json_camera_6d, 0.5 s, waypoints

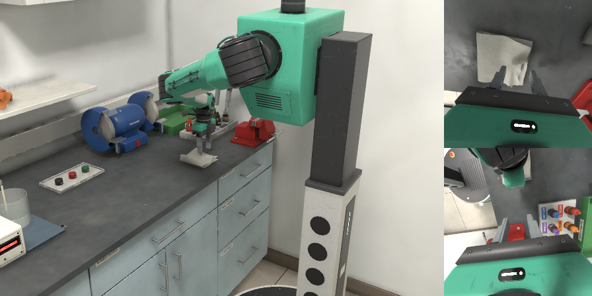R 0 -192 2031, -12 97 21, -85 -21 48, 40. L -76 -1 1996, -1 92 39, 54 -32 78, 52. Base. Camera 832, 1 -92 -39
{"right": {"position": [0.000, -0.192, 2.031], "rotation": [-0.514, 0.123, -0.849, -0.849, -0.212, 0.484], "gripper": 0.040}, "left": {"position": [-0.076, -0.001, 1.996], "rotation": [-0.843, -0.218, 0.492, 0.539, -0.323, 0.778], "gripper": 0.052}, "base": [0.000, 0.000, 0.000]}

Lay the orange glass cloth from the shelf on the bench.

{"right": {"position": [0.000, -0.193, 2.031], "rotation": [-0.514, 0.123, -0.849, -0.849, -0.212, 0.484], "gripper": 0.040}, "left": {"position": [-0.123, -0.054, 1.923], "rotation": [-0.839, -0.290, 0.461, 0.539, -0.326, 0.777], "gripper": 0.049}, "base": [0.000, 0.000, 0.000]}
